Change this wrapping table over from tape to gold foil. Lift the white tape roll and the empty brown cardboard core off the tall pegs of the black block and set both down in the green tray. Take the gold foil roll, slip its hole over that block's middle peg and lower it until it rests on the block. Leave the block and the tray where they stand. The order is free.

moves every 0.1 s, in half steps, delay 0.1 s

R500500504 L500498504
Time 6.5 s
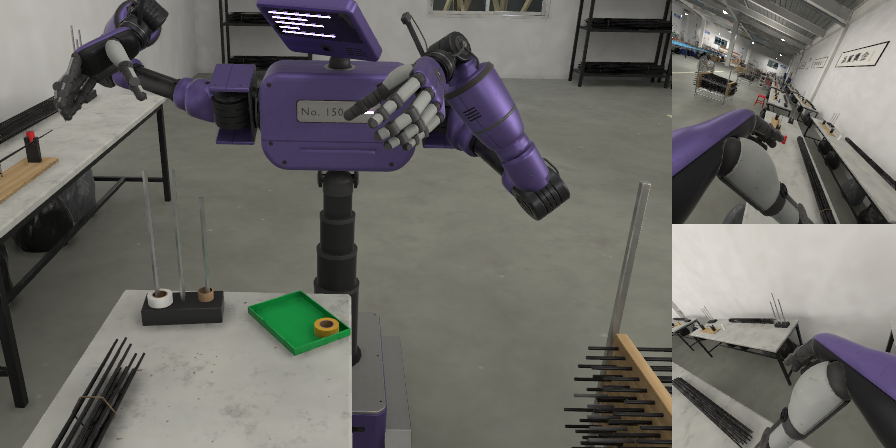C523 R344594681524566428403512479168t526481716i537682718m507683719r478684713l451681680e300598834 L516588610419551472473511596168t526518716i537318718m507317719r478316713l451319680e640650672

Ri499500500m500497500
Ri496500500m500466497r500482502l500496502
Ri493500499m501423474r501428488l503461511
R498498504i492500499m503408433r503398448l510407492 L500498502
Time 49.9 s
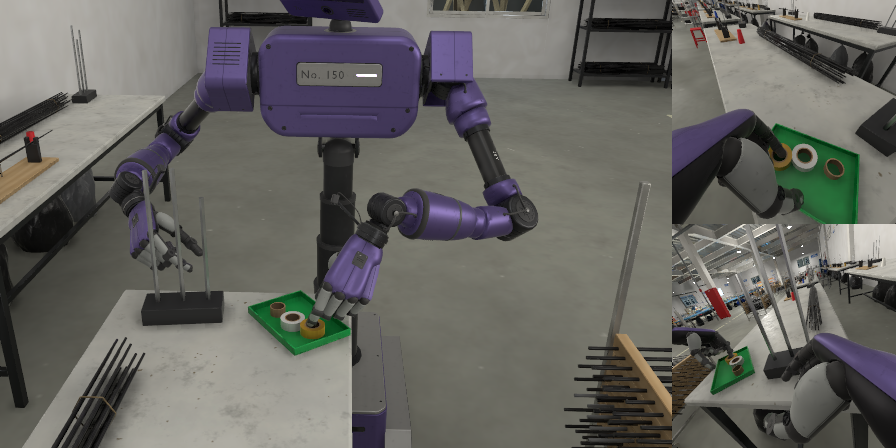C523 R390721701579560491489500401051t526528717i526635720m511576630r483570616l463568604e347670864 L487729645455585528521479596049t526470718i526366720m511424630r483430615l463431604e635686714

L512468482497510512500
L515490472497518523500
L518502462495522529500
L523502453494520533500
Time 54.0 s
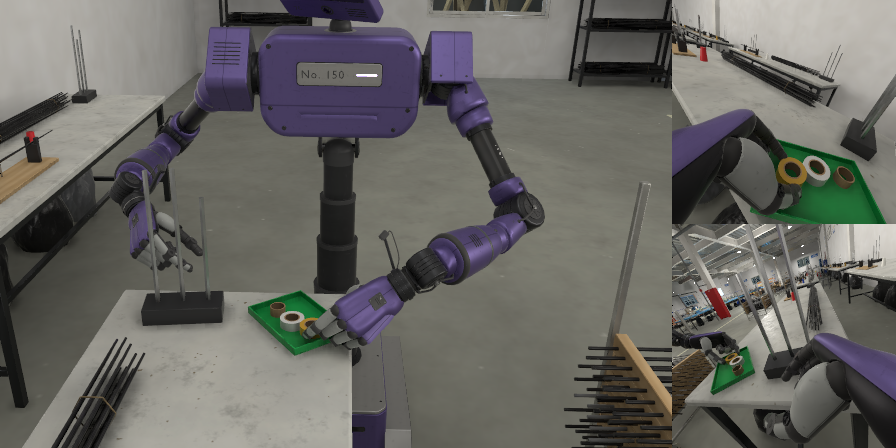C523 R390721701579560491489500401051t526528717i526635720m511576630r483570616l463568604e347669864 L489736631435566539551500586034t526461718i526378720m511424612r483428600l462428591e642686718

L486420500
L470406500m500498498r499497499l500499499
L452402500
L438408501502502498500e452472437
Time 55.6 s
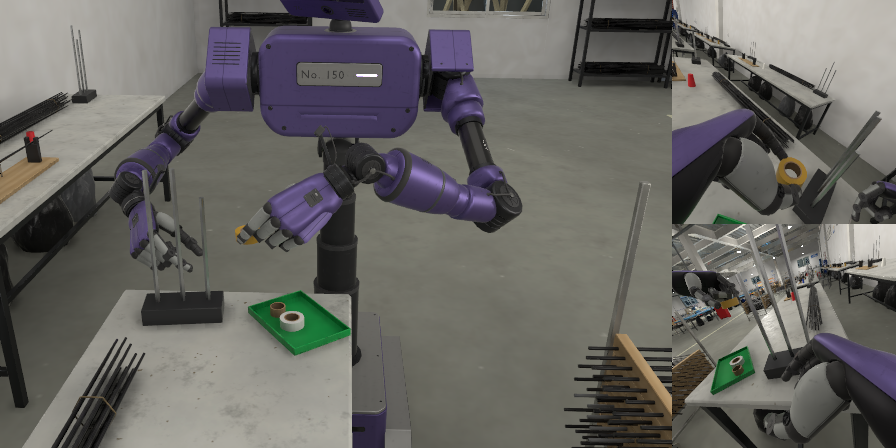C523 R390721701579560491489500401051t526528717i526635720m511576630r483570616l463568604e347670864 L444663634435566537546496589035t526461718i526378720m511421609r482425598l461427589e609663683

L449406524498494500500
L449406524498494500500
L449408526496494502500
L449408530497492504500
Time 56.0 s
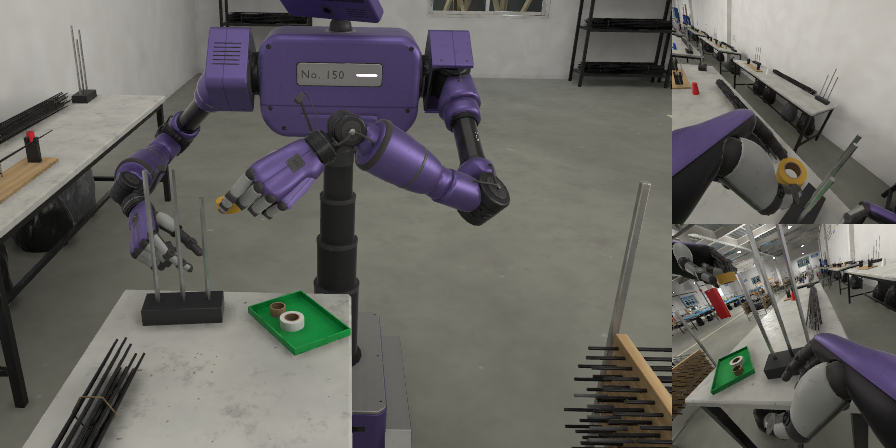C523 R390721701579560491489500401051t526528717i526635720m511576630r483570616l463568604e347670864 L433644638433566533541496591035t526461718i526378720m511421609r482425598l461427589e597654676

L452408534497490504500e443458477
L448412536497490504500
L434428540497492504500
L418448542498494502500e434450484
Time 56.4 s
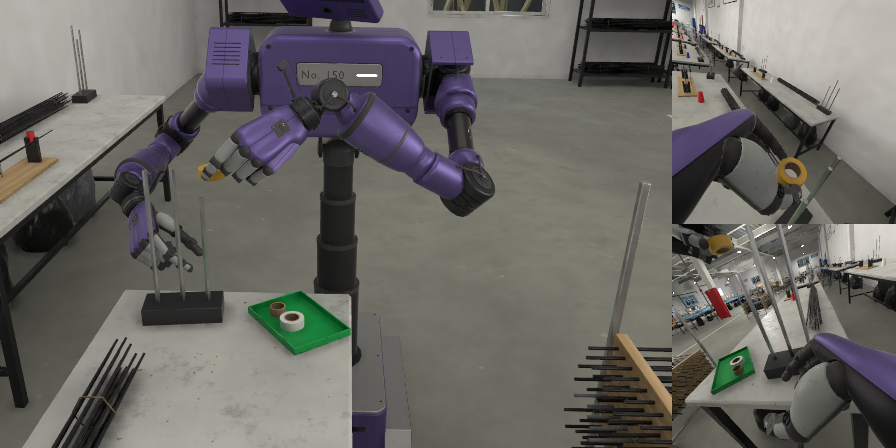C523 R390721701579560491489500401051t526528717i526635720m511576630r483570616l463568604e347670864 L422625644429565526534499594035t526461718i526378720m511421609r482425598l461427589e583646672

L406472543498496502500e454422473
L406490539e470404469
L427504529e481420476
L450506518e490448487
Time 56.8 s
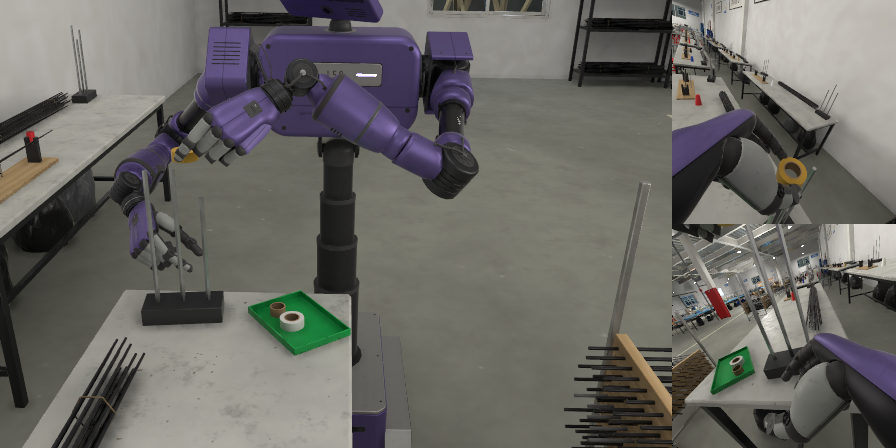C523 R390721701579560491489500401051t526528717i526635720m511576630r483570616l463568604e347670864 L402620653428565524532500595035t526461718i526378720m511421609r482425598l461427589e574626666

L477504509e499478494
Le506500499
L504500502
hold
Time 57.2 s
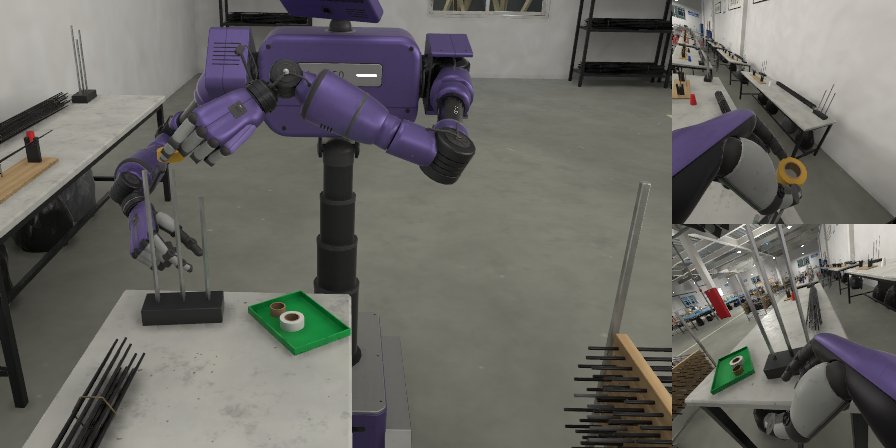C523 R390721701579560491489500401051t526528717i526635720m511576630r483570616l463568604e347669864 L397621654428565524532500595035t526461718i526378720m511421609r482425598l461427589e573623666

hold
hold
L500510502502498500500e508502499
L502522502502496500500e514500498
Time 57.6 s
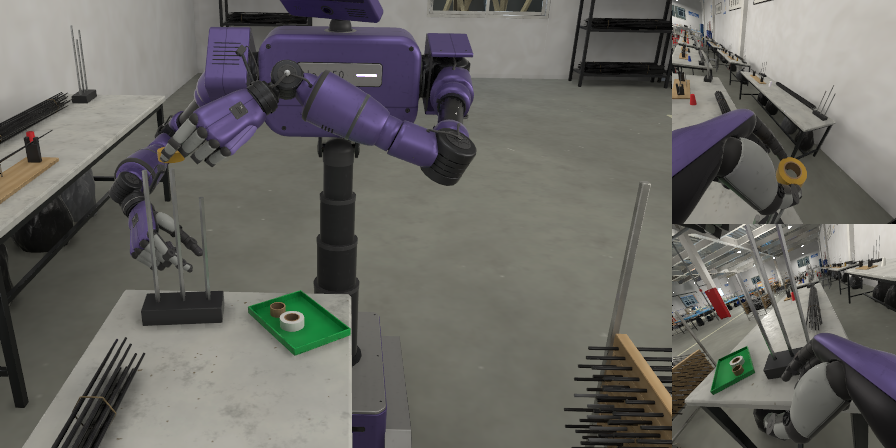C523 R390721701579560491489500401051t526528717i526635720m511576630r483570616l463568604e347670864 L397621654427564524531501595035t526461718i526378720m511421609r482425598l461427589e573623665

L502536502500496500500e520492496
L500540502e520502498
L502544502e515524504
L502548502e511534507
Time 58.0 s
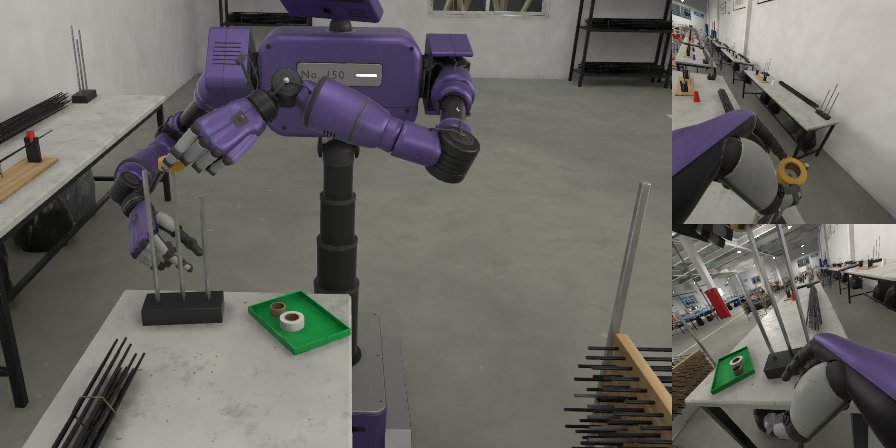C523 R390721702579560491489500401051t526528717i526635720m511576630r483570616l463568604e347670864 L398629653427564522529500596035t526461718i526378720m511421609r482425598l461427589e576623665

L500562504e511544511
L500580504e512550513
L500594504
L502604502
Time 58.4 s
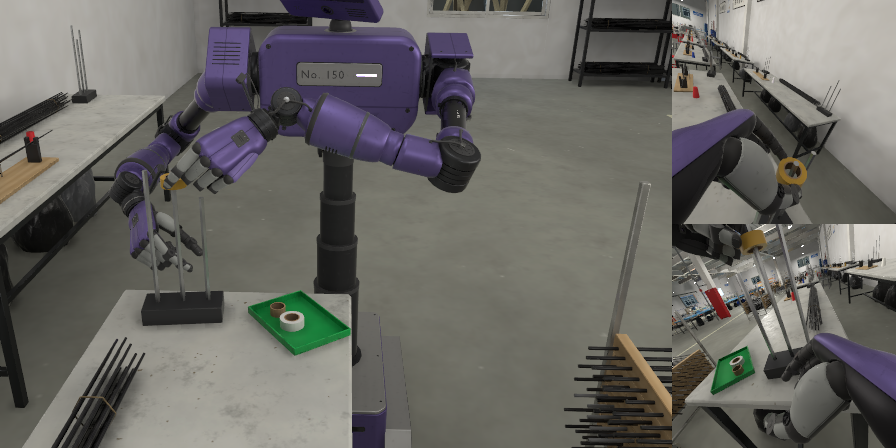C523 R390721701579560491489500401051t526528717i526635720m511576630r483570616l463568604e347670864 L398644654427565523530500595035t526461718i526378720m511421609r482425598l461427589e578633668

L502610502e513566523
L500610502500498498500
L500608504
L501608506e509560527
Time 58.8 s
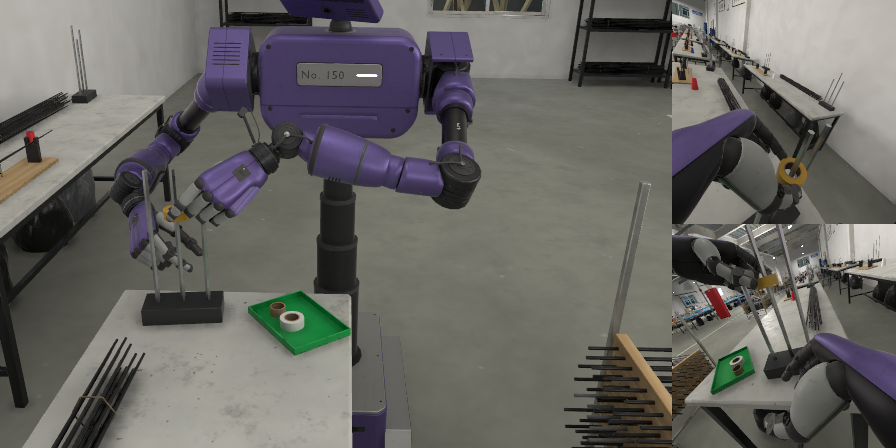C523 R390721701579560491489500401051t526528717i526635720m511576630r483570616l463568604e347670864 L398667653428565523530500595035t526461718i526378720m511421609r482425598l461427589e580647673

L502610504e509554527
L502608502e506554530
L502608502e502556532
L500610504e500554532
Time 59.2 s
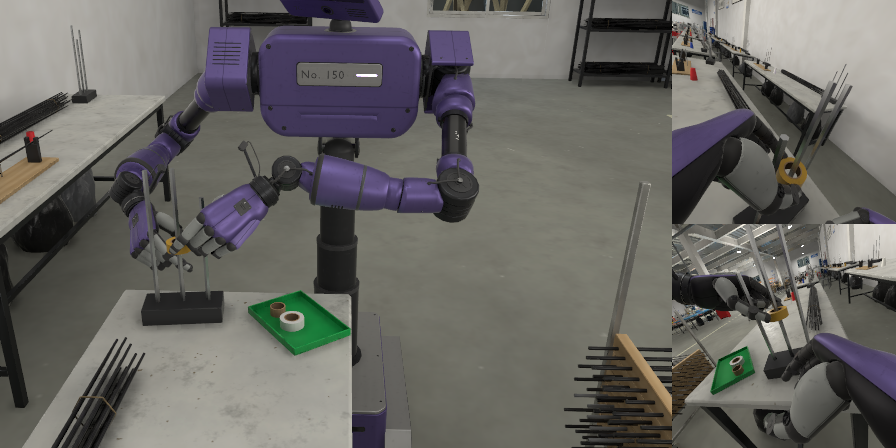C523 R390721701579560491489500401051t526528717i526635720m511576630r483570616l463568604e347669864 L397691653428565523530500595035t526461718i526378720m511421609r482425598l461427589e582658679

L502608502
L502604502
L504590502
L502570502e492526521
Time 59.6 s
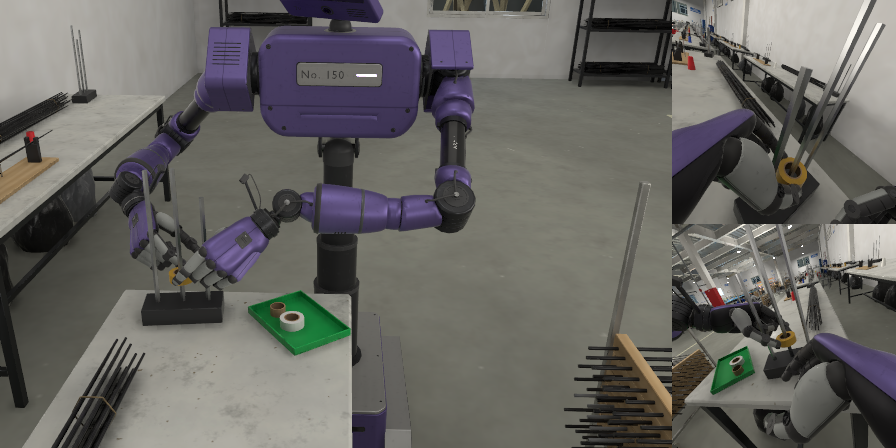C523 R390721701579560491489500401051t526528717i526635720m511576630r483570616l463568604e347669864 L397714654428565524531499595035t526461718i526378720m511421609r482425598l461427589e582670687

L502548502e491512511
L502530502e491508507
L502516502e490504503
L500502502500498498500e492498499
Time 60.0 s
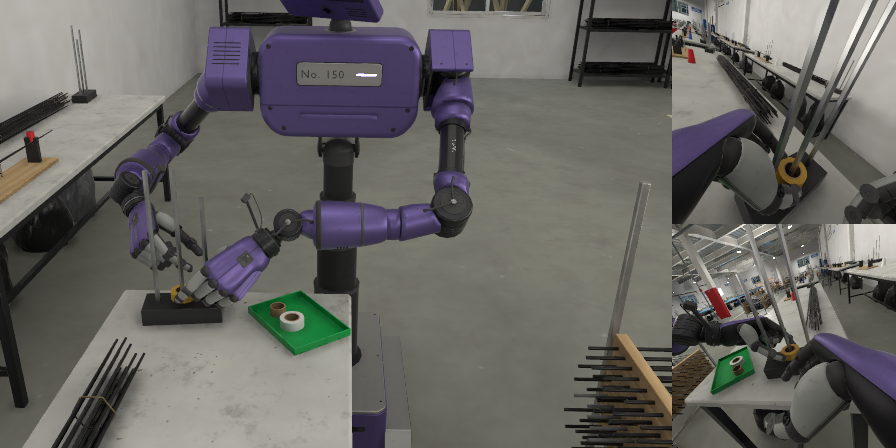C523 R390721701579560491489500401051t526528717i526635720m511576630r483570616l463568604e347669864 L398724654427565523530500595035t526461718i526378720m511421609r482425598l461427589e582673689

Le491494495
hold
L500500504t500487498i502513498r500499499
L500502504t500496499i500504499
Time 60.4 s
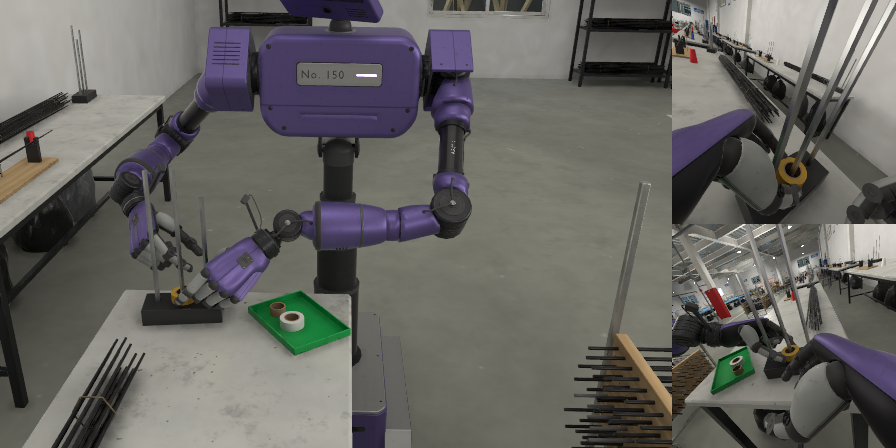C523 R390721701579560491489500401051t526528717i526635720m511576630r483570616l463568604e347669864 L398724653428565522529499596036t526461718i526378720m511421609r482425598l461427589e581673690

L500504502t500501500i500499500r500501500l500500501
Lt500502500i500498500r500501500l500500501
Lt500503500i500497500l501500500
Lt500504500i500496500l501500500
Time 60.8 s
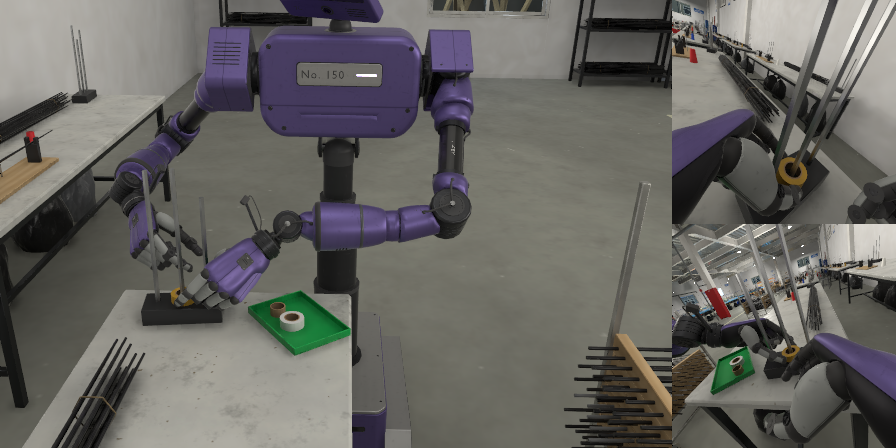C523 R390721701579560491489500401051t526528717i526635720m511576630r483570616l463568604e347669864 L398725653428565522529499596039t526464718i526376720m511421609r482426598l461427590e581674690

Lt500506500i500493500m500502509r500502507l501503506
Lt500503500m500501510r500502506l500501506
Lt500501500i500497500m500501510r500502512l501502505
L500498504t500499500m500500510l502504506
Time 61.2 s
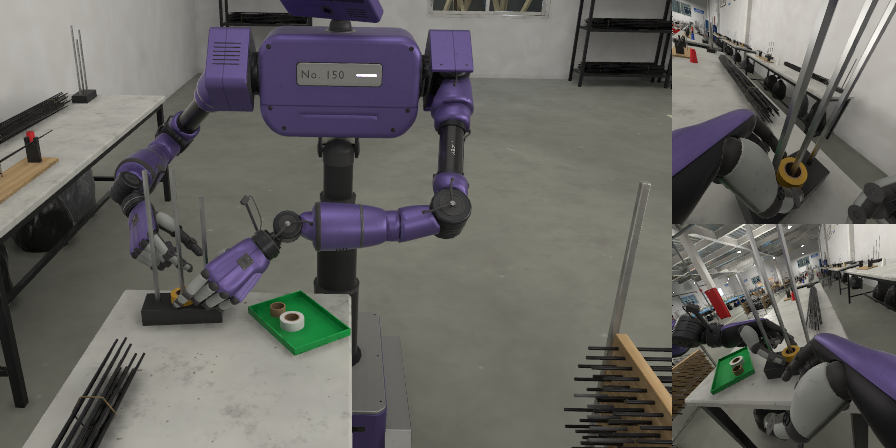C523 R390721701579560491489500401051t526528717i526635720m511576630r483570616l463568604e347670864 L398725653428565522529499596047t526469718i526369720m511423618r483428605l461429595e581674690

Lm500501509r500501508l502504506
Lt500499500m500500507l502502505
Lr500500503l501500503
L506492501t500507500i500493500l500499502
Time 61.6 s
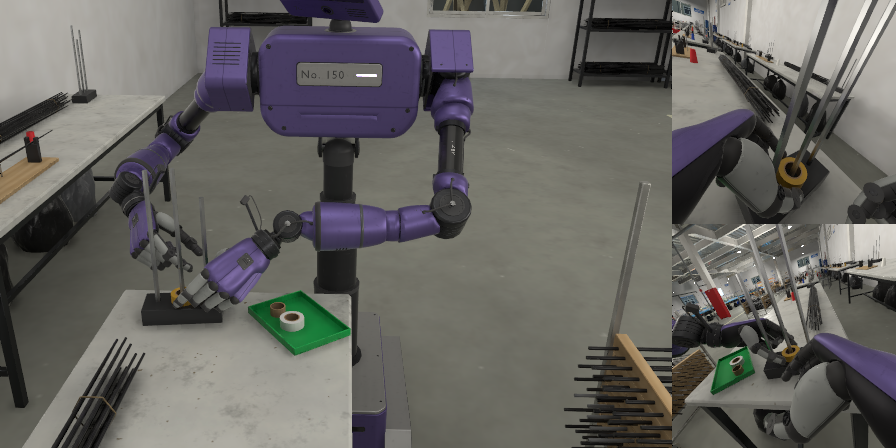C523 R390721701579560491489500401051t526528717i526635720m511576630r483570616l463568604e347670864 L398725653428565522529499596046t526468718i526368720m511424629r483429614l463433602e581674690

L516476498t500509500i500492500r500500501l500499502
L528464497
L536462498
L543464505e541470475
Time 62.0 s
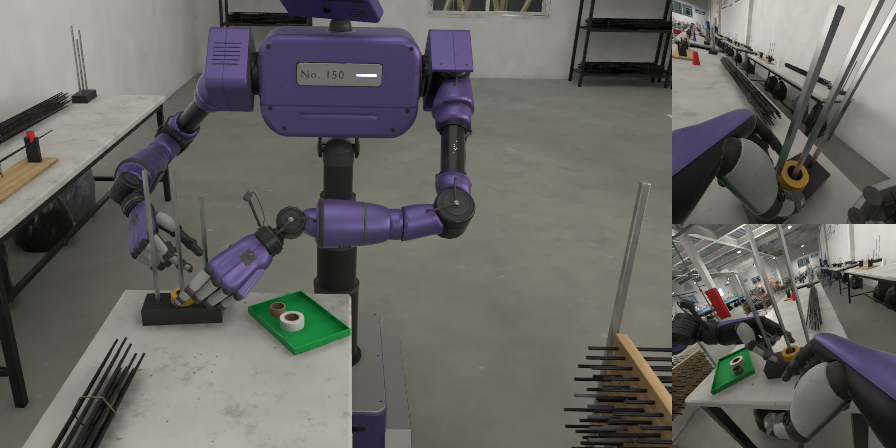C523 R390721701579560491489500401051t526528717i526635720m511576630r483570616l463568604e347670863 L402720652428566521528500596058t526476718i526361720m511423630r483429616l463432604e587672688

L550464514
L558464517
L562464517
L566460510502504502500e570464480
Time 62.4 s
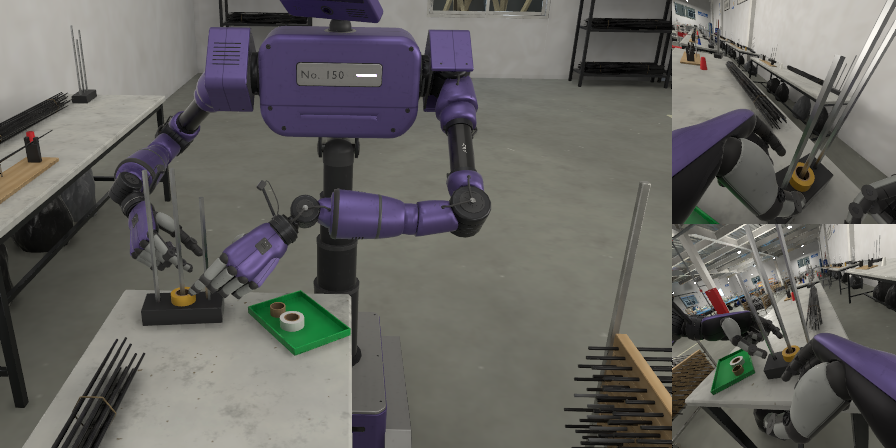C523 R390721701579560491489500401051t526528717i526635720m511576630r483570616l463568604e347670863 L414712654427566520527500596058t526476718i526361720m511423630r483429616l463432604e599670687

L572456499503506506500
L581450490505506507500
L585448488505506509500e595452489
L573450487505506509500e583452490
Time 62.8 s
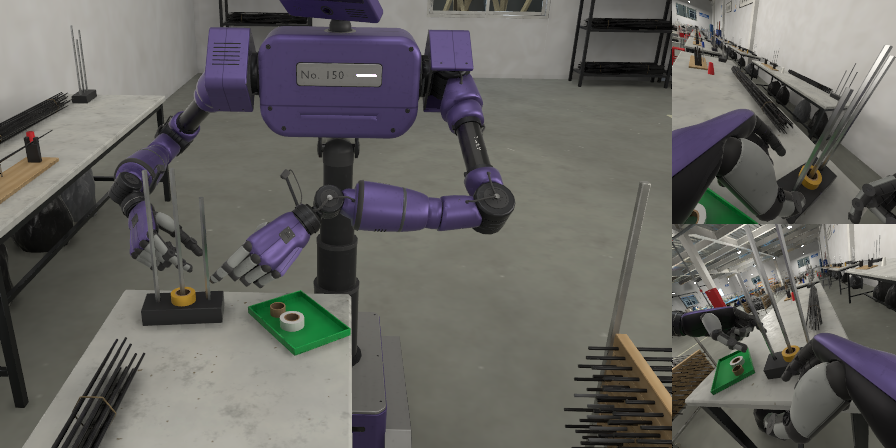C523 R390721701579560491489500401051t526528717i526635720m511576630r483570616l463568604e347670863 L430701653424562521528501596058t526476718i526361720m511423630r483429616l463432604e618665687

L555464491503504508500e564458492
L534478496503504506500e539466491
Le515476490
hold
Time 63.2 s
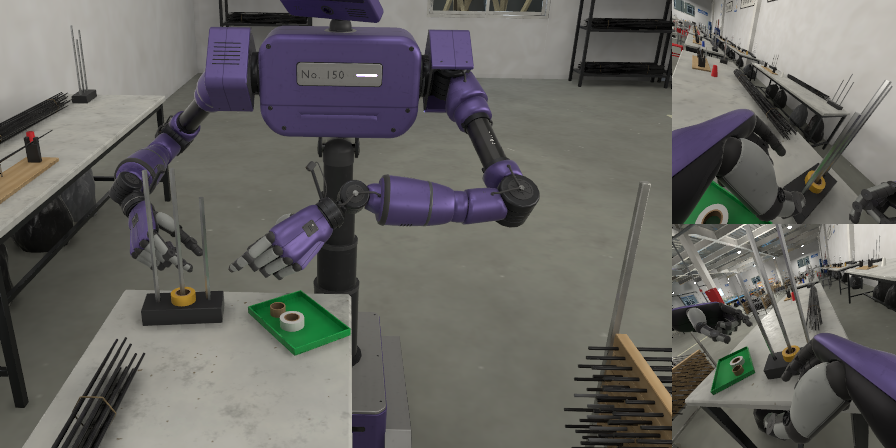C523 R390721701579560491489500401051t526528717i526635720m511576630r483570616l463568604e347670863 L440694651422558523529501596058t526476718i526361720m511423630r483429616l463432604e628661687

hold
L500498504
hold
hold
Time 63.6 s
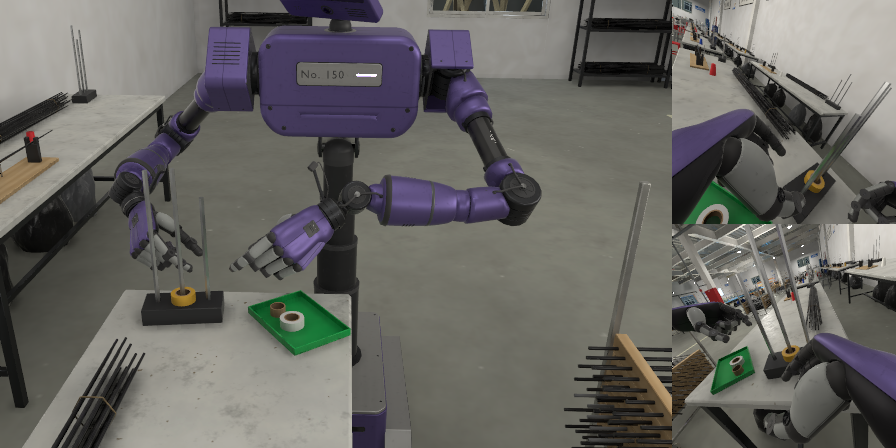C523 R390721701579560491489500401051t526528717i526635720m511576630r483570616l463568604e347669864 L440694651422557524530500595058t526476718i526361720m511423630r483429616l463432604e628661687

hold
hold
hold
hold
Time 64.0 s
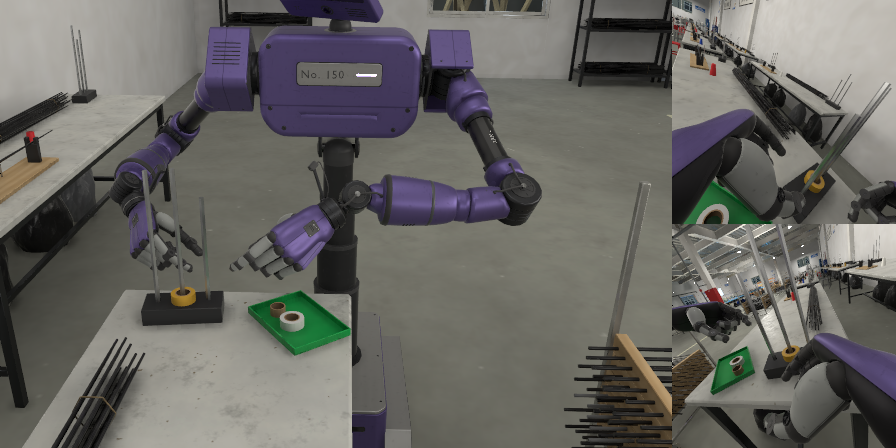C523 R390721701579560491489500401051t526528717i526635720m511576630r483570616l463568604e347669864 L440694651422557524530500595058t526476718i526361720m511423630r483429616l463432604e628661687

hold
hold
hold
hold
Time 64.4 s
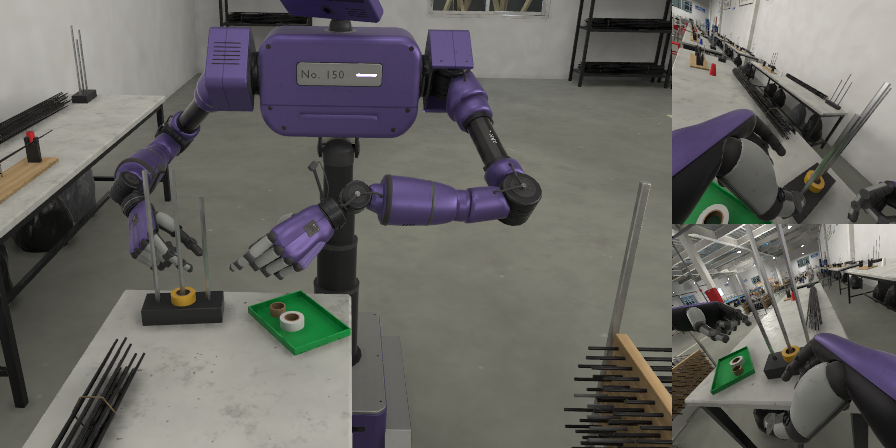C523 R390721701579560491489500401051t526528717i526635720m511576630r483570616l463568604e347669864 L440694651422557524530500595058t526476718i526361720m511423630r483429616l463432604e628661687

done
